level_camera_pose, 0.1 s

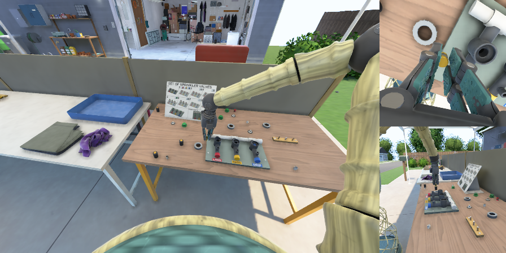R 104 545 546, 0 100 0, 100 0 2, 15. Base. Head 0 41. Camera 665, 0 65 76, 100 0 0
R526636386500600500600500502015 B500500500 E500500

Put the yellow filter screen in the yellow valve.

R539635388500600500600500502011
